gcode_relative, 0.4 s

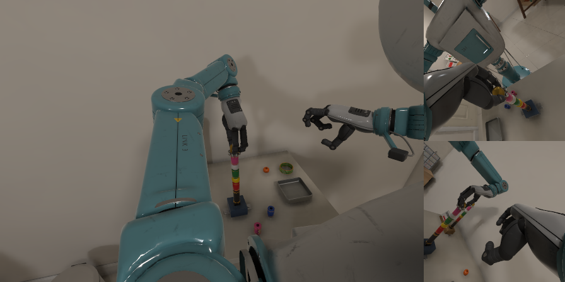R 486 -77 312, 44 43 -79, 55 56 62, 30, tips 16 16 107, 16 78 107, 6 44 74. L 524 131 279, -1 0 -100, 97 25 -1, 14, tips 18 -32 124, 25 -64 126, 5 -59 125. Base. Camera 23 213 635, 84 -3 -55, -9 -99 -9

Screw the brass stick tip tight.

T1 G91 G1 X0.0 Y0.0 Z0.0 A0.0 B0.0 C0.0 S30.3
T2 G91 G1 X0.0 Y0.0 Z0.0 A0.0 B0.0 C0.0 S18.3
T2 M100 (thumb) 4.3 24.4 9.0
T2 M100 (index) 3.2 -16.5 5.3
T2 M100 (middle) -0.5 -10.5 3.8
